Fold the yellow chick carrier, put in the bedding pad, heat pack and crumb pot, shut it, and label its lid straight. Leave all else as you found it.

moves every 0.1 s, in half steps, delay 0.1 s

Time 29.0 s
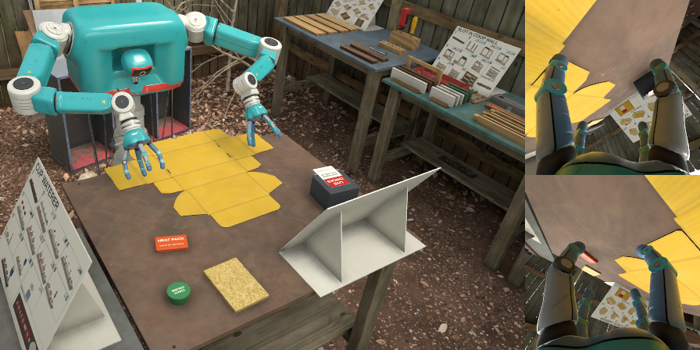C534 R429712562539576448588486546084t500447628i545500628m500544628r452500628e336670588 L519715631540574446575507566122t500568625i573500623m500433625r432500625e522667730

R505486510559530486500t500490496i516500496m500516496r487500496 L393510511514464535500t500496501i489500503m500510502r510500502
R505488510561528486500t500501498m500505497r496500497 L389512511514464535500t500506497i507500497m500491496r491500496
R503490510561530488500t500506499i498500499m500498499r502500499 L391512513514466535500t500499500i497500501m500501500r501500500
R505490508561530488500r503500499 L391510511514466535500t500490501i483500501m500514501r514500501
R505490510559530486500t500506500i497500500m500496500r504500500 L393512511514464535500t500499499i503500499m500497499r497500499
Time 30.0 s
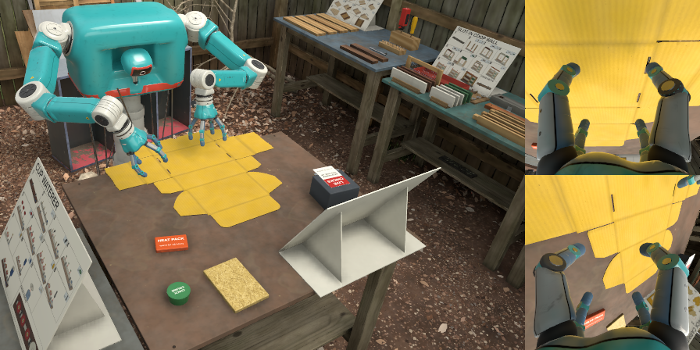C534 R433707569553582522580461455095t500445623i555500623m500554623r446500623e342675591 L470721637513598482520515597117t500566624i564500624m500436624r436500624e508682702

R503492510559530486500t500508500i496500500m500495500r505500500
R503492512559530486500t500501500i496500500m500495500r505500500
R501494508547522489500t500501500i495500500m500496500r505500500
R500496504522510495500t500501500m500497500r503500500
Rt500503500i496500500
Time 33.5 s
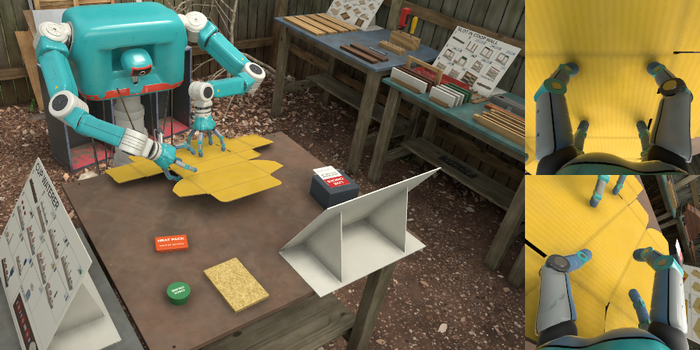C534 R458720585568559544563483424077t500455623i545500623m500545623r455500623e362686601 L469733636512597481520517597118t500566623i565500623m500435623r434500623e506687704

R489504521467468478500t500498500i502500500m500502500r501500501 L504520498517500511500
R480496527466464474500 L504520498519500513500r504500501
R476486530464464472500t500497500i503500500m500503500r502500500 L504522498519500513500
R470478534464466468500m500502500 L504524498519498515500
R463474538466468466500t500497500i503500500m500503500r507500500e438528496 L504524498517498513500
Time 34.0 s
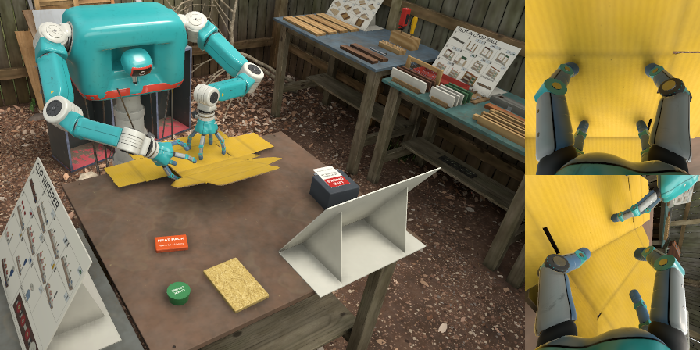C534 R454720591568557546574449455083t500452623i548500623m500548623r444500623e356691602 L469734636502600496519503598115t500563623i565500623m500435623r434500623e505686701

R457476543468470466500r510500501 Lt500498501
R476486524i502500500r511500500 Lt500499500r505500501
R513502487507506509500r513500500 Lt500502500m500500501
R539512462526522528500t500503500i495500500m500495500r507500501 Lr505500502
R539518458532530532500t500508499i488500499m500488499r510500500 Lt500502500i500500499
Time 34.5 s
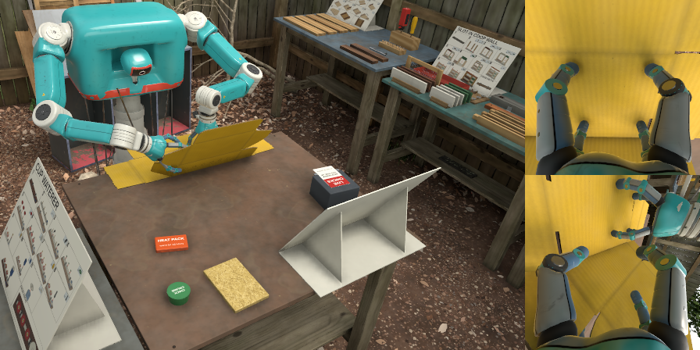C534 R450718594569554547571436469087t500450623i550500623m500550623r447500623e347695602 L469734635499600501519499598115t500563624i565500624m500435623r435500622e504686699

R525522460534530532500t500513499i481500498m500481498r516500500 L502520504
R507522458532528528500t500515498i479500496m500479496r521500498
R481518453525524522500t500494501i509500501m500509501r497500500 Lt500503499
R452510445515516515500t500489501r489500500
R428500437507508509500r486500500 L502506506502502502500t500502499m500501500r506500502
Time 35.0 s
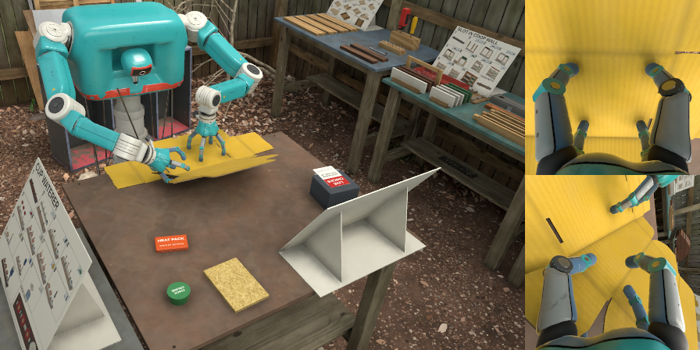C534 R453723584567558546572464441057t500462623i532500622m500532622r462500623e359688601 L469734635500600501518499598116t500564624i565500623m500435623r435500623e504686699

R412498434i507500500m500507500r494500500 L499480510500508500500
R420478461r499500500 L493460518494524494500t500496501i493500501m500505501r507500501
R445444508e425502481 L480454529489546487500t500488502i482500502m500516502r515500501
R473434540492498505500t500498500i502500500m500502500r501500500 L473462538487562481500t500479502i470500501m500529501r526500500
R493454548477494513500r499500500 L475466540487568479500t500499500i497500500m500502500r500500499
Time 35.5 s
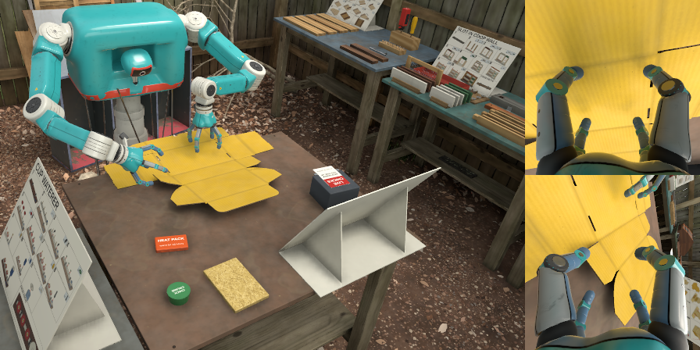C534 R434718573567559546571469437083t500452623i548500624m500548623r450500623e344687596 L467728639505600495536502593107t500561624i558500624m500441624r443500625e506683701

R509478547464492522500t500497500i503500500m500503500r498500500 L473470544485566477500t500495499i495500500m500507499r505500499
R521500547452488529500 L467478552482558475500t500508498i515500499m500487498r485500498
R527510548446486532500t500497500i504500500m500504500r497500500 L458490563472542468500
R527514548446486532500r497500500 L449504579460522463500m500490499r490500499
R527516548444486534500t500496500i504500500m500504500r496500500 L453508569464508474500e479524485
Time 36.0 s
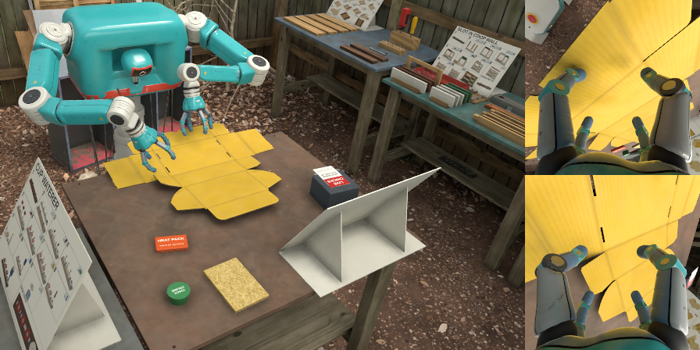C534 R437715586545587521585466458091t500448623i552500624m500552624r448500623e342680593 L458722653524591467581500558100t500558623i556500624m500444624r444500624e510679704

R527518548444486534500 L474502534481502489500
R531520546448486531500t500497500i503500500m500503500r497500500
R533528544454488527500 L500498500
R535538542467492520500
R536548536
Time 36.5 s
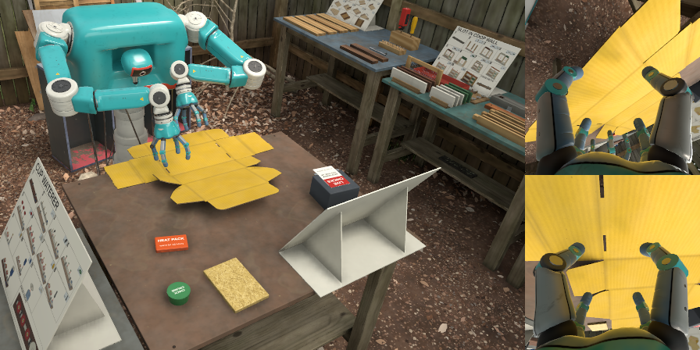C534 R444721596520596483596477482099t500444623i556500624m500556624r444500623e362672596 L454723660530584455583500556104t500559623i558500624m500442623r442500623e508682702

R528552524
R513546511500500500500
R504530504
hold
R498516502i501500500
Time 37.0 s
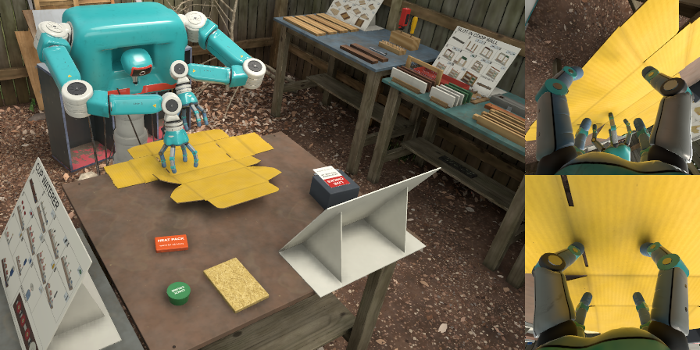C534 R450731601516596477597480485100t500443623i556500623m500556624r444500623e370676602 L453723660531584455583500556104t500559623i559500624m500442623r442500623e508682702

hold
hold
Ri502500500
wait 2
L502498498
hold
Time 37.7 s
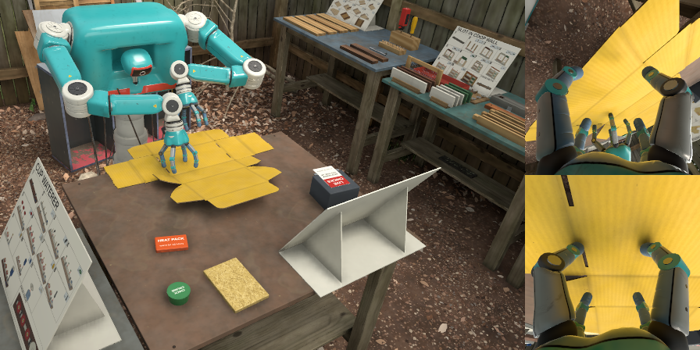C534 R450731601515596477597481485100t500443623i556500623m500556624r444500623e370676602 L454723660530584455583500556104t500559623i559500624m500442623r442500623e508682702

Rt500501501
Ri503500500
L500502500
L500522504498500498500
L500542506496502496500
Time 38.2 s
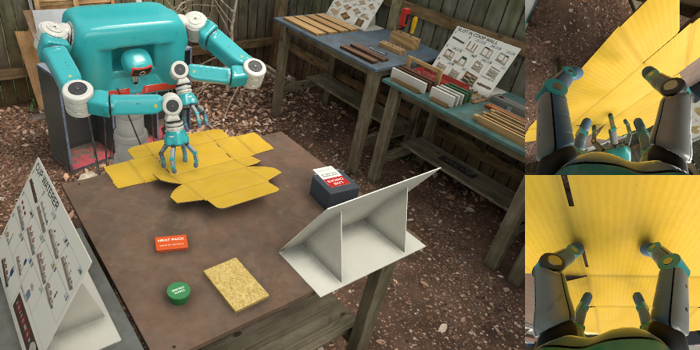C534 R450731601515596477597481485100t500443623i556500623m500556624r444500623e371676602 L454723660530584455583500556104t500559623i559500624m500442623r442500623e508682702

L502548502496502496500
Rt500502501 L504540496496502498500
L511522487
Ri504500501 L515502479
Rt500502500i504500500 L511474481
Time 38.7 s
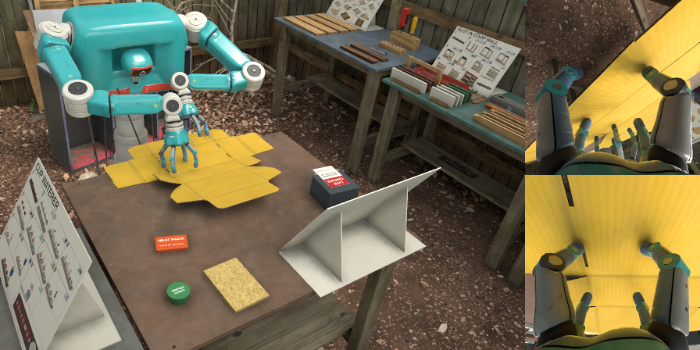C534 R450731601515596477597481485100t500443623i556500623m500556624r444500623e371676602 L455734658532582452583500555104t500559623i559500624m500442623r442500623e507686706

L507448490t500501500i501500500m500498500r498500500
L507436490
L511432481502500502500t500503500i502500500m500497500r497500500
L520434467504500504500t500507500i505500500m500494500r494500500e515446491
Ri505500500 L529442456508500507500t500504500i502500500m500496499r496500499
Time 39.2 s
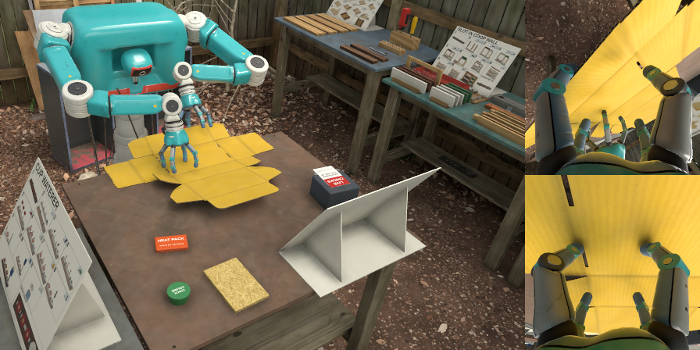C534 R450731601516596477597481485100t500443623i556500623m500556624r444500623e370676602 L458720654531582453583500555109t500561623i565500623m500439624r439500623e510679703

L534456444511500509500t500510500i507500500m500489499r490500499
L536472438515500511500t500502500i499500502m500497500r497500500
L534500440525500516500t500507499i502500501m500492499r492500499
Rt500503501 L527530450533498522500i497500503
L516552467534498524500i495500504
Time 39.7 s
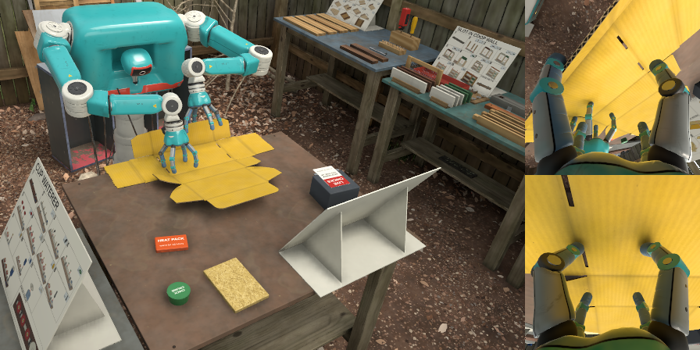C534 R450731601516596477597480484100t500443623i556500623m500556624r444500623e370676602 L466714640522592468584499555126t500571623i581500619m500429623r429500623e513668702

Ri506500500 L507564484533498522500i491500506
L500564496529500520500i489500506
L500560502525500518500i489500505
L500552502517500511500i490500504
L500544502512500507500i493500502
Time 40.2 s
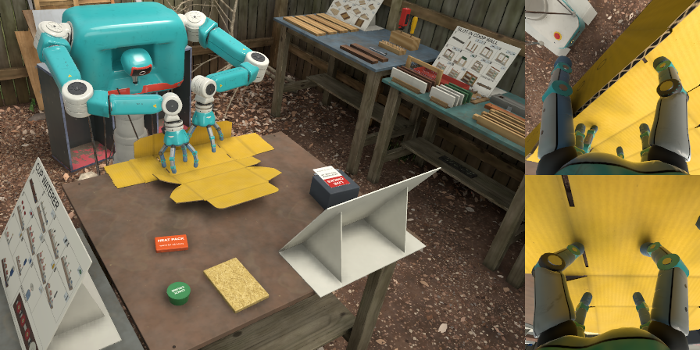C534 R450731601516596477597481484100t500443623i556500623m500556624r444500623e370676602 L467729638503600495583500555126t500574622i573500624m500426622r426500622e509673699

L500540502508500505500i496500501
R494510502 L502536502506500502500
R478478493500502498500 L502524502i502500499
R461442479504506494500i504500500 L502514502i503500498
R460432463521512485500t500505500i490500500m500493500r508500500 Li504500498
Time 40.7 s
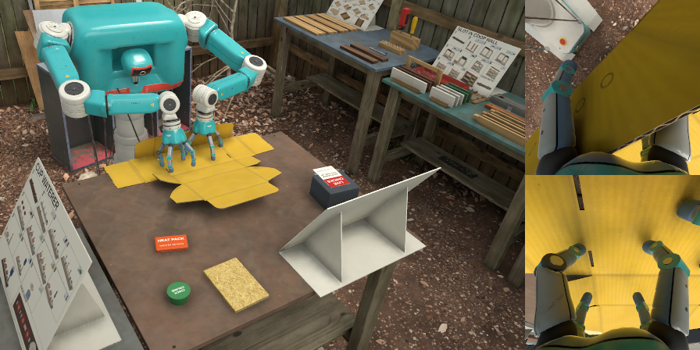C534 R447728600516596478597480483097t500446624i561500623m500556624r444500623e368676601 L466735638500600500583500555126t500574622i569500625m500426622r426500622e507677699

R465450456539518479500t500511500i478500500m500482500r518500500e426496465 Lt500500501i504500498r500500501
R469468448552522471500t500500499i496500500m500498500r501500500 Li504500498
R474476442558524468500t500501500i497500500m500496500r504500500 Lt500499501i504500499m500501501
R474480440562524466500t500496499i504500499m500506499r494500499 Li503500499
R474482442563524464500t500500499i500500499m500501499r499500499
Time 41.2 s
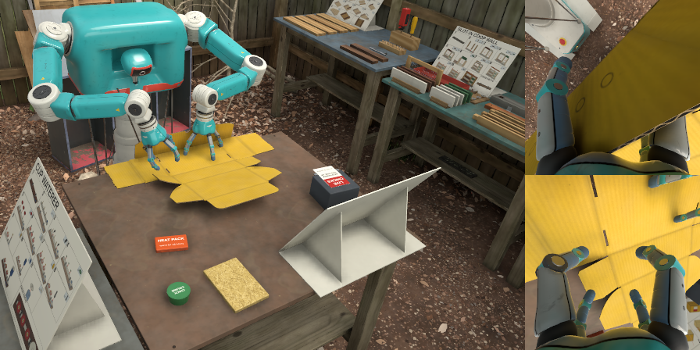C534 R438717588538592514585472455084t500450623i549500624m500548624r452500624e350677593 L467735638501600500584500555126t500574623i574500622m500426622r426500623e507677699

R474486442560524466500t500501500i496500500m500497500r502500500
R476492444558524468500i499500500m500499500r502500500
R487510451544518475500r500500501 Lr499500500
R501534458529512484500r499500500
R518548473515506491500m500501500 Lr499500499
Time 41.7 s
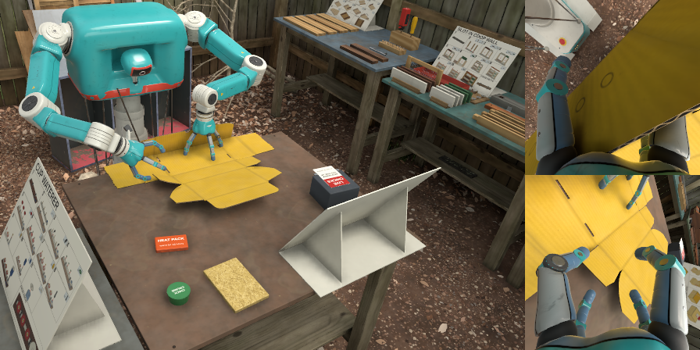C534 R433715575564564542567480428083t500451623i548500623m500547623r452500623e341686595 L466735638501600499584500555126t500574623i575500622m500426623r426500623e508677699

R531550488 Li499500500
R543524511
R546494529
R538464537
R530450536
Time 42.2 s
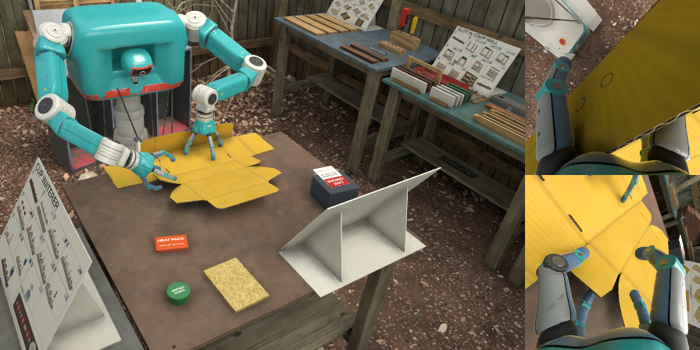C534 R443722575568559544564482426084t500451623i548500623m500548623r452500623e352688598 L467735638501600500584500555126t500574623i574500622m500426622r426500622e508677699

R530464532 Lt500498500
R536490526
R541518521
R539536517
R541534519r503500500 Lm500502500r501500500
